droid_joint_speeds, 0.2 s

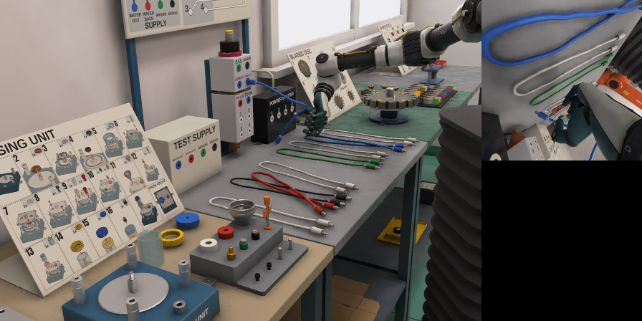R joints 3 68 62 126 -78 154, 414 -553 78, 90 33 -28, -43 68 -60, 17, tips 17 24 106, 17 69 108, 6 43 74, -10 40 66, -21 40 59. Torso joints 335. Base. Camera 716 1028 548, -6 -94 -34, -100 8 -4

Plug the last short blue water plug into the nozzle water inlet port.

[0.27, -0.17, -0.09, -0.30, -0.14, 0.10, 0.82, 0.000, 0.000, 0.000, 0.000, 0.000, 0.000, 0.000, 0.000, 0.000, 0.000, 0.000, 0.000, 0.000, 0.000, 0.000, 0.000, 0.000, 0.000, 0.00]
